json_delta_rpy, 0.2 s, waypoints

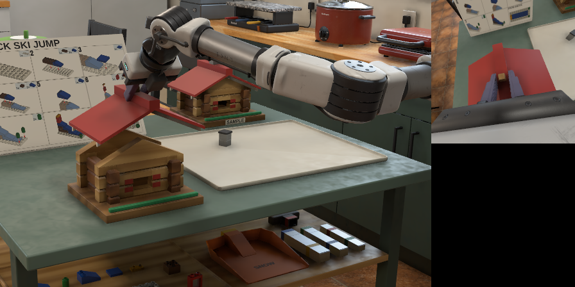R 784 385 220, 68 -21 -70, -29 -96 1, 24. Base. Camera -302 1371 545, 63 -72 -28, -75 -66 2

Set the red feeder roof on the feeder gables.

{"arm": {"position": {"x": 1.0, "y": 18.3, "z": -17.0}, "rotation": {"roll": 0.2, "pitch": -0.1, "yaw": 0.2}, "grip": 0.00}}
